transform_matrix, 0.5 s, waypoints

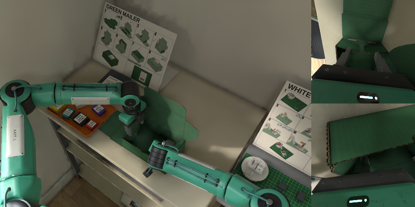R 598 130 838, 59 20 -78, -12 98 16, 0. L 584 288 877, 2 -3 -100, 100 -2 2, 65. Base. Camera 81 -187 1896, 50 37 -78, 59 -81 0
right matrix: -0.802 -0.120 0.586 0.598 0.002 0.979 0.203 0.130 -0.598 0.164 -0.785 0.838; gripper: 0.000
left matrix: 0.023 1.000 0.020 0.584 0.999 -0.023 -0.027 0.288 -0.026 0.021 -0.999 0.877; gripper: 0.065
base: 0.000 0.000 0.000

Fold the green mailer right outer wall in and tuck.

right matrix: -0.801 0.079 0.594 0.605 0.000 0.991 -0.132 0.103 -0.599 -0.106 -0.794 0.829
left matrix: 0.024 1.000 -0.003 0.583 0.999 -0.024 -0.025 0.290 -0.025 -0.002 -1.000 0.858; gripper: 0.067
base: 0.000 0.000 0.001
